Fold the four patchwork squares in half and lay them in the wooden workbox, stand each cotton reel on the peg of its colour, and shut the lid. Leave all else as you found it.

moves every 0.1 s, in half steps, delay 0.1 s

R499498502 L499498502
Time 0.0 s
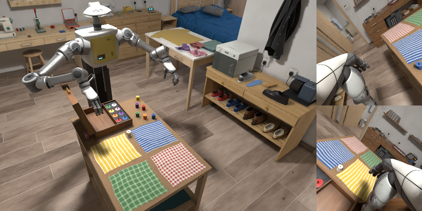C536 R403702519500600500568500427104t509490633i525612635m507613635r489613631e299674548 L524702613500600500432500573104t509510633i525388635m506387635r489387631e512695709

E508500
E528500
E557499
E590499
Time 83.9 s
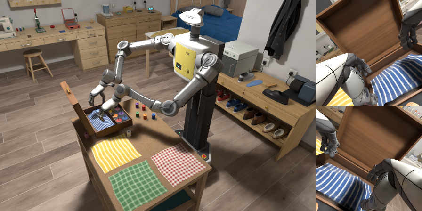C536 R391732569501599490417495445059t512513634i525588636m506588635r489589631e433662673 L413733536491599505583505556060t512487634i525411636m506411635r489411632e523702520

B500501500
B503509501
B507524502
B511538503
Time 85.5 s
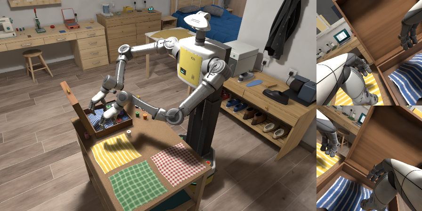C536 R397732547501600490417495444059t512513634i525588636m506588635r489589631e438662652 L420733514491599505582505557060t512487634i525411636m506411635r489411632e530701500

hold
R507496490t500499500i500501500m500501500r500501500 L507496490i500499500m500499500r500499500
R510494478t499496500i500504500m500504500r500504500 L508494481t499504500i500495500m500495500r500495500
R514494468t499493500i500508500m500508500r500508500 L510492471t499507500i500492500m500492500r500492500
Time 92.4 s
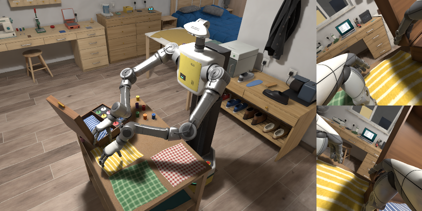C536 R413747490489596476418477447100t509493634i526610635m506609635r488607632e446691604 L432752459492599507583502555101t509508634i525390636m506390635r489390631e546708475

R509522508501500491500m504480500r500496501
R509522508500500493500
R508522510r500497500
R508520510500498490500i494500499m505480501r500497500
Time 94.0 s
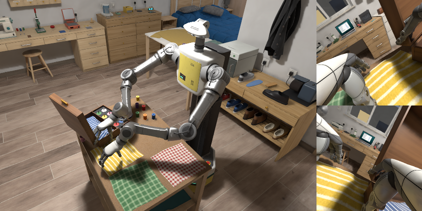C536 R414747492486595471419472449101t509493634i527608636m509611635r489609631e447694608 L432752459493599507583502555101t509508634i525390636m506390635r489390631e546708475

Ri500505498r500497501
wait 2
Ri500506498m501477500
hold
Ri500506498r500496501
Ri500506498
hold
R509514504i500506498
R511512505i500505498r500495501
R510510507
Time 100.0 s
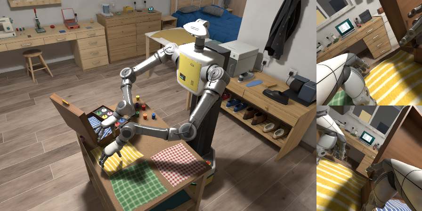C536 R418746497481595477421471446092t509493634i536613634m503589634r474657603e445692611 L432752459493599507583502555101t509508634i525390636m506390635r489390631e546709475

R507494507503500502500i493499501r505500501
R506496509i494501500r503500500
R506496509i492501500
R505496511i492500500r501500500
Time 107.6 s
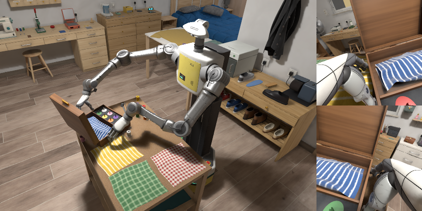C536 R368750561527593474431500428104t509490633i523613635m507613635r488613632e435669643 L430751512469593519553500585104t509510633i523387634m507388635r489387631e542721494

R515494510500504500500 L498492511502506501500
R517496514500506500500t500499499i504498501 L495492514502508501500i506501501
R518496520500508500500t500499499 L495492514501508503500i506502501
R520498523498508499500i503497501 L494492515501510503500t500501499i507504501
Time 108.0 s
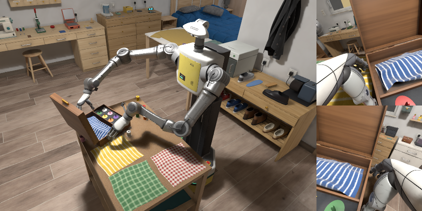C536 R369749564526593474429500430104t509492633i524614634m507613635r488613632e436667648 L429750513469593520556500583104t509508634i523385633m507388635r489387631e542720494

R522498525498508499500e501482520 L495494518501512503500t500502499
R524500526499510497500t500498499i502498501 L494494520501512503500i508505502
R522498525501510498500t500499500 L494494520501512503500t500503500i508507503
R521498522500508500500t500502501 L494494520500512500500i508509503
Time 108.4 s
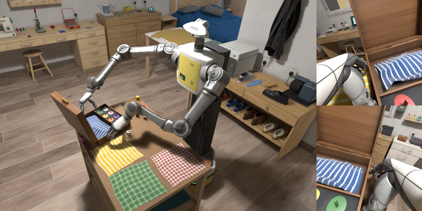C536 R371749568524593472425500434103t509492633i525610636m507613635r488613632e436662654 L429750514470593522559500581104t509508633i523383633m507388635r489387631e542720494

R518498512t500501500i501500500 L495494518500510500500i508511503
L497494515501508503500i508511503
R509500497499502497500 Li508513503
L498496513i509514504
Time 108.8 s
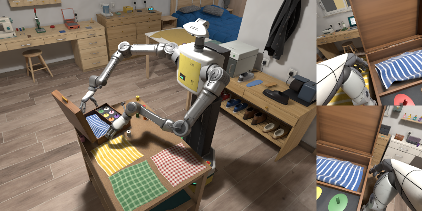C536 R373749573523593471423500437101t510495633i526612635m507613635r488613632e437658657 L428749516471593523562500579104t509510633i523384633m507388635r489387631e541719493

Ri501500500 Li508515504
Ri501500500 Lt500499500i508518505
hold
Rt500502501i501501500 Lt500498500i508516504
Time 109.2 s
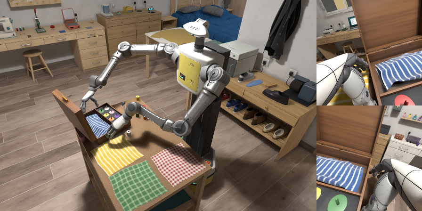C536 R373749574524593471422500437103t509493633i525611635m507613635r488613632e437659658 L428749516470593522562501579104t509511633i524387634m507388635r489387631e541719494

Lt500498500
Lt500498501
Rt500503500 Lt500498500
Ri503502499 Lt500499500
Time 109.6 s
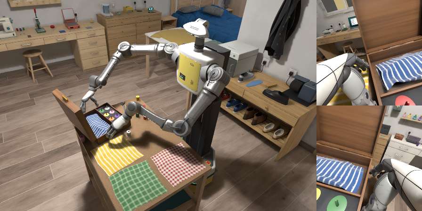C536 R373749574524593471422500437104t509491633i524611635m507613635r488613632e437659658 L428749516470593522562501579104t509509633i525390635m507388635r489387631e541719494

hold
R510498492t501504501i504503499
R511498498500504500500 L498498513502510501500t500502500
R515498503500506500500i504504498 L498498518502512501500
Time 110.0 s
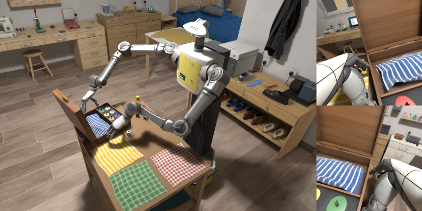C536 R373749574524593471422500437104t509491632i523610636m507613635r488613632e437659658 L428749516470593522562501579103t509508633i525390636m507388635r489387631e541719494

R516498508500506500500 L498498521500512500500
R518498512498508499500i503504499 L496498524500514500500i506513502
R521498519498510499500i503504499e505494518 L496496527502516501500e491490492
R526500522498510499500e512506532 L495498528502518501500
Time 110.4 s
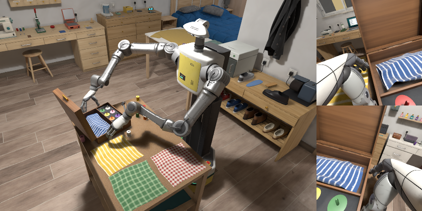C536 R375749576522593471420500440101t510495633i526612635m507613635r488613632e437655660 L428749517471593523564501577104t509510633i525389635m507388635r489387631e541719493

R525500524498510499500e514518536 L495498528502518501500
R525500524498510499500 L495498528503518499500i507514503
R525500524498510499500i501499500 L495498528503518499500t500501500
R526502522498510499500t500498500i501498501 L497500529502518501500
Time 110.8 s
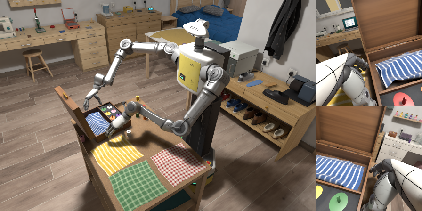C536 R378749582521593470417500445101t510497634i526616634m507613635r488613632e440656668 L427749519473593525569501573104t509509633i524390635m507388635r489387631e540718492

R524502521498510499500t500497499i500497501 L498500528502516501500i508513503
R522502517498508499500i500496501 L496500527502516501500
R519502515497508501500t499497499i500496501 L496500527502516501500i508514503
R517502511497508501500i500497501 L498502525
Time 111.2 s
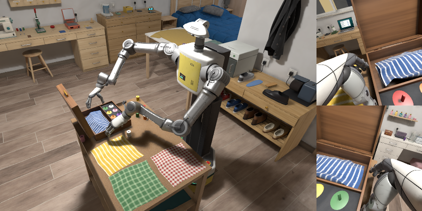C536 R381749588519593469414501450100t510497633i526614634m507613635r488613632e444660676 L426750522474593526573501568104t509510633i524389635m507388635r489387631e540717492

R516504508i501497501 L497502522502512501500
R512504503500504500500 L498504521t500500499
R510504500i500498501 L499504519
L499504519503510499500
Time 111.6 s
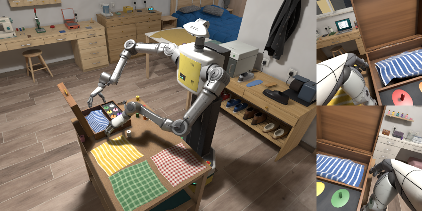C536 R383750590517593468412500452099t510497633i525612635m507613635r488613632e447662680 L426750523474593527575502566104t509510633i524388635m507388635r489387631e540717492

R508502496498502499500i500498500
Rt500498500 Lt500499500
Lt500498501i508515503
Ri501497501 Lt501496501
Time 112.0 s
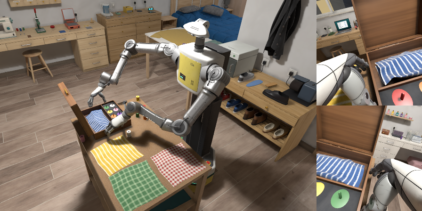C536 R383750591518593468412500453100t510495633i524611635m507613635r488613632e447662680 L426750524474593527575502566104t509510632i525388635m507388635r489387631e540718492

Ri502494502
Ri502493502
Li506514503
Ri503495501
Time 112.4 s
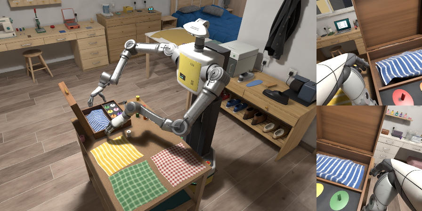C536 R383750591517593468412500453102t509492633i523608636m507613635r488613632e447662681 L426750524475593527575501566102t509507633i526390635m507388635r489387631e540718492

Ri504495501 Li505513503
Ri504494502
Ri504493502
Ri504495501 Li504512502
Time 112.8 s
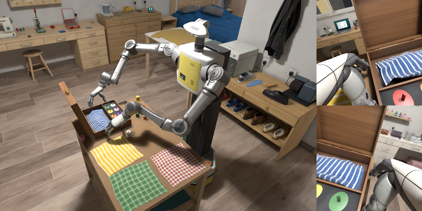C536 R383750592517593467411500454101t509491633i523605637m507613635r488613632e447663681 L426750524475593527576501566101t509506633i526391636m507388635r489387631e540718492

Ri505497500
hold
Ri505496501
Ri505495502 Li504511502
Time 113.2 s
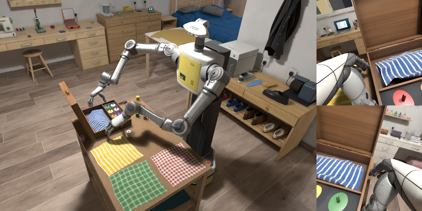C536 R383750592517593467411500454100t509492633i523604636m507613635r488613632e447663681 L426750524475593527576501565100t509506633i526392636m507388635r489387631e540718492

Ri505494502
Ri506497500
Ri506499500 Li504511502
Ri506500500 L500500510
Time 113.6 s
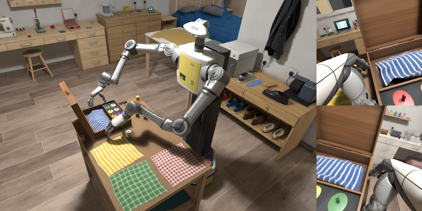C536 R383750592517593467411500455100t509492633i523603637m507613635r488613632e447663681 L426750524475593527576501565100t509506633i525393636m507388635r489387631e540718492

Ri506498501
Ri506499500 Li504510502
Ri506500500 Li504510502
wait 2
Ri506501499
hold
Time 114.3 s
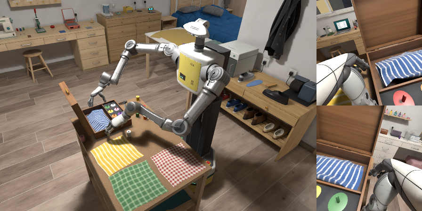C536 R383750592517593467411500455099t509493633i524604637m507613635r488613632e447663681 L426750524475593527576501565099t509506633i524394636m507388635r489387631e540718492

Ri506500500
hold
hold
Ri506499500
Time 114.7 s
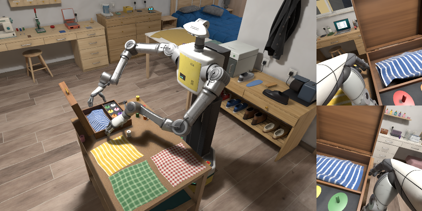C536 R383750592517593467411500455099t509493633i524604637m507613635r488613632e447663681 L426750524475593527576502565099t509506633i524394636m507388635r489387631e540718492

hold
hold
Ri505498500
Ri505498501
Ri505497501 Li505509502
Ri505496501
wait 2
Li505508501
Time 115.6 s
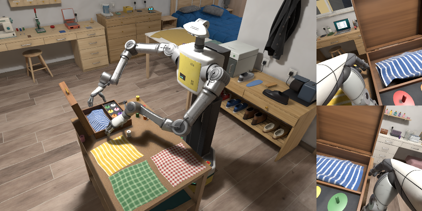C536 R383750592517593467411500455099t509492633i524603637m507613635r488613632e447663681 L426750524475593527576501565099t509506633i524394637m507388635r489387631e540718492

hold
Ri505496501
Li505509502
Li505510502
hold
Li505508501
hold
Ri505498500 Li505509502
Li505510502
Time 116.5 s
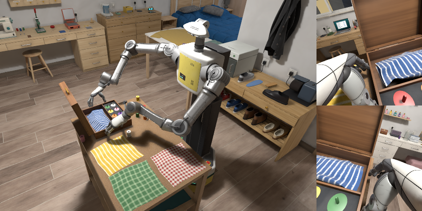C536 R383750591516593467411500455099t509492633i524602637m507613635r488613632e448663681 L426750524475593527576501565099t509506633i524395636m507388635r489387631e540718492

Li505509502
Li506507501
Ri505497501
hold
hold
Li505508502
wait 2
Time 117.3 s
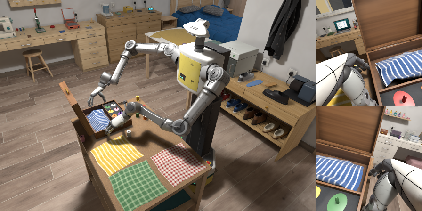C536 R383750592517593467411500455099t509492633i524602637m507613635r488613632e448663681 L426750524475593527576501565098t509506633i524395637m507388635r489387631e540718492

Li506507501
Li506506501
Ri505498500 Li506505501
Li506505501
Ri505499500 Li506504501
hold
Ri505498501
Li506504500
R507500493t500503501i505496501m500498500r500498500 L501500506t500498501i506505501m500502500r500502500
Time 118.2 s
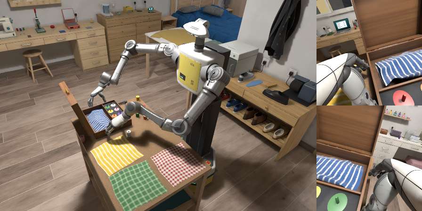C536 R383750592517593467411500455099t509493633i524603637m507613635r488613632e448663681 L426750524475593527576501565099t509506633i524394637m507388635r489387631e540718492

R502498501 L507498493500502500500i507505501
R497490512i504497501 L512490482499498502500t500499501
R495468518501496498500t500499500i503499500 L517474475t500503500
R496444517t499497500i500502500 L522456471500500500500t499504500i499498500
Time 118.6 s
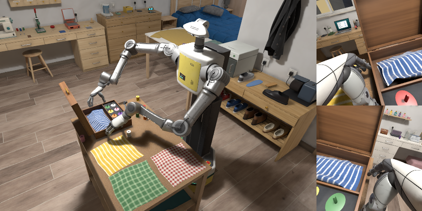C536 R382750593517593467411500454094t510495634i528601638m507611635r488611632e447662681 L427750522474593527575502566095t510504634i530398637m507389635r489389631e541718491

R501420506i497508498 L523438470i495492498e502478465
R515416486503498502500t500498500i496509498 L527434460497500498500i494492498e502472458
R534430458507494504500 L535446444493502496500e512470450
R550450433509492508500 L542462432491504492500
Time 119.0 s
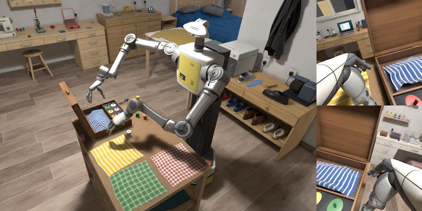C536 R382736594518593468412501453100t509492634i526605637m507611635r488611632e448650683 L431739516474593526575502566100t509508633i526394637m506389635r489389631e543715484

R558468418509492508500e484508477 L541476429491504492500i500496499
R560480415509492508500e480514465 L537484435491504492500
R560488415507492507500 L529492447493502493500
R559496417507494504500 L523496455495500494500
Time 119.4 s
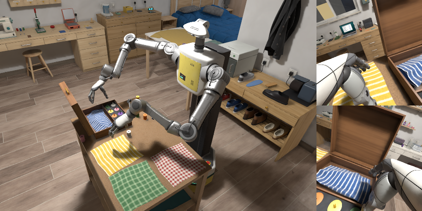C536 R392728579514596475414499448103t509492634i525610636m507611635r488611632e446650679 L439734501480596520577502564102t509508633i525390636m506389635r489389631e549710474

R557500416505494503500 L519500462495500497500
R557498413503494502500 L515500467495500497500
R557496413503494502500e474522434 L514502468496500495500
R558496414503494502500 L513500470
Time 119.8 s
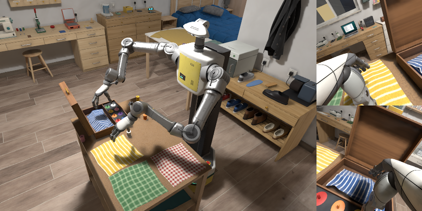C536 R404728561512597480417499445103t509492634i525610636m507611635r488611632e441656669 L443733493483597517577502564103t509508633i525389635m506389635r489389631e552708470

R557496416503494502500 L513500470497500498500
R556498414503494502500 L512500472497500498500
R556498414505496503500 L512502467495500497500
R555498412505496503500e485516408 L511502462495500497500
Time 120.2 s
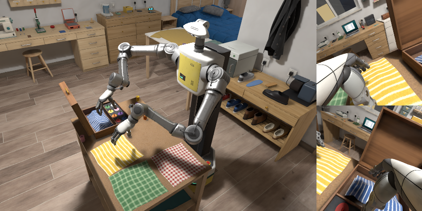C536 R415728543511598483419499441103t509492634i525610636m507611635r488611632e436661655 L445734487486598515577502564103t509508633i525389635m507389635r489389631e554707467

R549500410505496503500e490516401 L512504457495500497500
R543506408504496505500e495518400 L514504454495500497500
R534514407504496505500 L515506450495498497500
R525520406504496505500 L512508450495498497500
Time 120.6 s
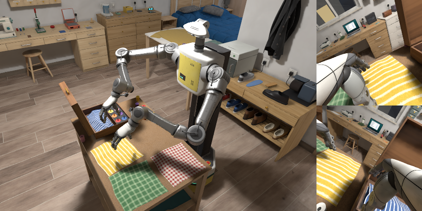C536 R425729524509599487421499439103t509492634i525610636m507611635r488611632e434664635 L447735478489599511577502564103t509508633i525389635m507389635r489389631e557705464

R516526405504496505500 L510512449495500497500e508486484
R504534409 L503516449495500497500
R491540414502500504500 L493520454
R476546421501500503500e529526411 L482528459498500499500
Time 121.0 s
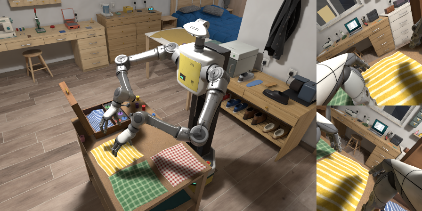C536 R428735504507599490422499437103t509492634i525610636m507611635r488611632e436670614 L449738467491599508577502564103t509508633i525389635m507389635r489389631e560702460

R463552429e532526418 L471540461
R456554441 L467546463
R455548452 L467544470
R459540465 L471538478
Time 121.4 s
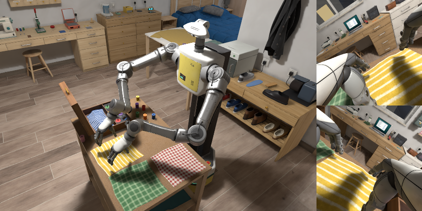C536 R421745489507599492423500437103t509492634i525610636m507611635r488611632e442675597 L443746458492599507577501564103t509508633i525389635m507389635r489389631e556702462

R469528479 L477528487
R478518490 L486516493
R489508498 L494506498
R496502502 L499500502
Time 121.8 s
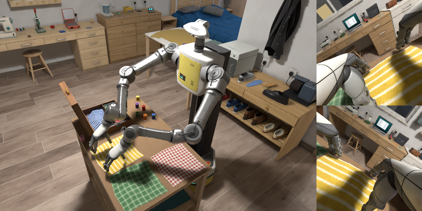C536 R414752482506599491423499437103t509492634i525610636m507611635r488611632e448679589 L438753454492599507577501564103t509508633i525389635m507389635r489389631e552703465

hold
hold
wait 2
R499500504 L501498503
R498500506 L499498504
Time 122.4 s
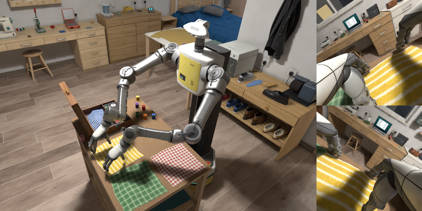C536 R414753482506599491422499437103t509492634i525610636m507611635r488611632e448679589 L438753454492599507577502564103t509508633i525389635m507389635r489389631e552703465

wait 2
R502498504
hold
R502504504 L502502504
R505512503 L502510504
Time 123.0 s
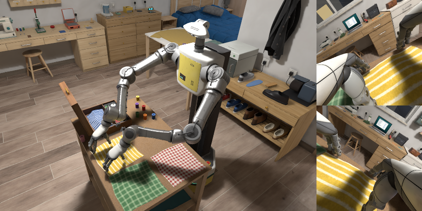C536 R413753483506599491422499437103t509492634i525610636m507611635r488611632e448680589 L438753454492599507577502564103t509508633i525389635m506389635r489389631e551703466

R507518504 L504516505
R507518504500498500500 L503516502
R505514506 L503514502
R505510506 L503510502
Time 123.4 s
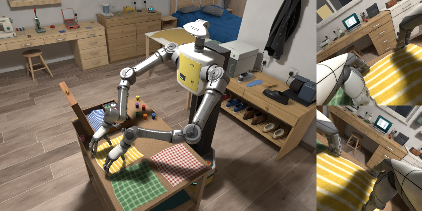C536 R414757483506599491423499437103t509492634i525610636m507611635r488611632e449682589 L438756454492599507577502564103t509508633i525389635m507389635r489389631e552705467

hold
R503500502 L502500504
hold
hold
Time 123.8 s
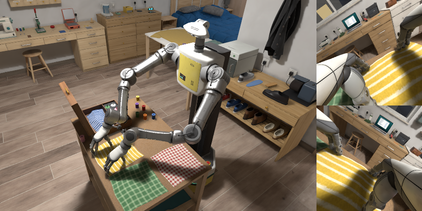C536 R414758483506599491423499436103t509492634i525610636m507611635r488611632e449683589 L438758454492599507577502564103t509508633i525389635m506389635r489389631e552705467

R501498503
R501500503 L502500501
L501502503
R503502502 L501502503
L501502503
R503502502 L501504503
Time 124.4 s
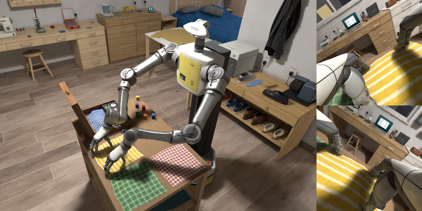C536 R414759483506599491423499436103t509492634i525610636m507611635r488611632e449683589 L438759454492599507577502564103t509508633i525389635m506389635r489389631e552706467

R502504501 L501506503
Rm500499501
R502504501500500500500
hold
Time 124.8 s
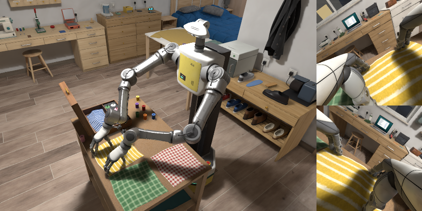C536 R414759483506599491423498436103t509491633i525610636m506611635r488611632e450684589 L438759454492599507577502564103t509509633i525389635m506389635r489389631e552706468

hold
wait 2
Rt501504500i500499500m500496500r500497500 L501506503t501495501i500502500m500504501r500504500
Rt501507500i500495500m500493500r500494500 Lt501492500i500505500m500508500r500508500
Rt502511500i500493499m500490500r500491500 Lt502488501i500508500m500511501r500506500
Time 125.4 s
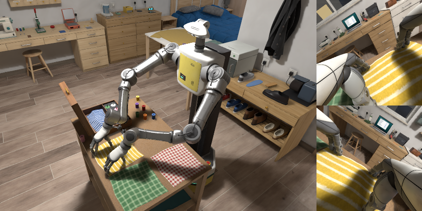C536 R414759483505599490423498436102t509492633i525609636m506611635r488609632e450684589 L438759454492599507577502564102t509509633i525391636m506390635r489391631e551706468

Rt501507501i500491500m500488501r500496500 Lt501494501i500509500r500506500
R502504504t501507501i500497500m500500501r500496500 Lt501493501i500504500m500506501r500505500
Rt500503500m500499500r500495500 Lt501494500i500503499m500505500
Rt501516501i500494500m500495500 Li500501500m500505500
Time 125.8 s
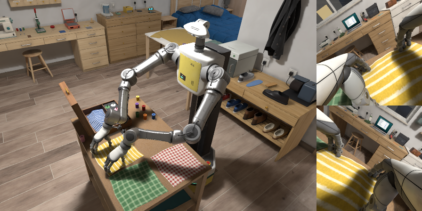C536 R414759483505599490423498436089t510498634i525601636m506607635r489602631e450684589 L438759454491599507577502564091t510504633i525400636m506393635r489399631e551706468

Rt501529500i499485501m500490501 Lt501494500
Rt502540497i499480500m500486500 Lt500497500m500506500
Rt502536496i499485499m500487500r500498500
R499506502t501525495i500489498m500486499r500494500 Lm500506501
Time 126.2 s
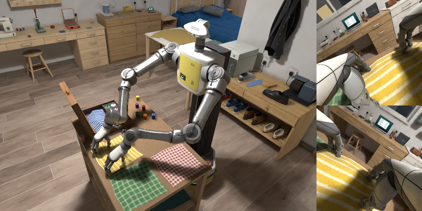C536 R415758484506599491423499436064t512514635i524587636m506601635r489598631e449683589 L438759455492599507577502564087t510501633i525401636m506394635r489400631e551706468

Rt499507498i500491498m500484499r500491500 L502508501m500506501
Rt498497501i501495499m500485500r500490500 Lt501490501i500503500m500503501r500503500
Rt498493502i501499500r500489500 L503506502t501477501i499510501m500506501
Rt498493502m500492500r500489500 Lt502465498i499516500m500510500
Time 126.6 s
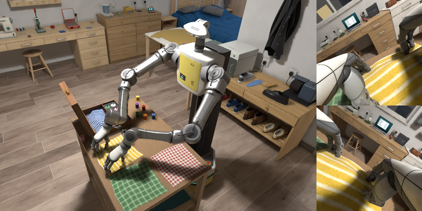C536 R414759483505599490423498436029t517536631i524574634m507589635r489589631e450684589 L438759454492599507577502564086t510501633i525402636m506396635r489401631e551706468

Rt498495501i500502501r500490500 Lt502466498i499514500m500511500r500502500
R501506503t499496501r500493500 Lt501475498i500509499m500510500r500504500
Rt499496501 Lt500487498i500508499m500513500r500507500
Ri500501500 Lt499497499m500513500r500509500
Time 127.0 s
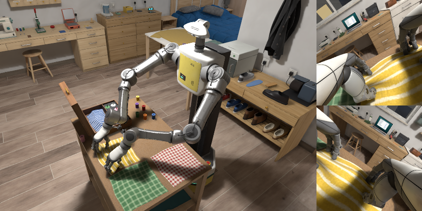C536 R414759483505599490423498436035t515529633i524576635m507586635r489577632e450684589 L438759454492599507577502564045t515472633i524418636m507404635r489405631e551706468

Rt499497501m500497501 Lt499501500r500510500
Rt499496501 Lt499504501i501501500m500511500r500511500
L505508503t499505501i501499500r500510500
R504506505r500499500
